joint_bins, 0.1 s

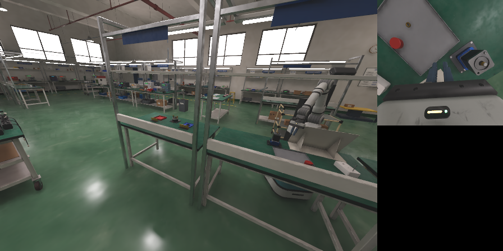R joints 55 17 121 -1 28 2, 337 -391 992, 13 -19 -97, -83 -56 0, 14. Torso joints 517. Base. Camera 1557 -1317 1492, -93 -8 -37, -10 99 3

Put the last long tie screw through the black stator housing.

118 126 129 129 127 127 32 128 128 128 128
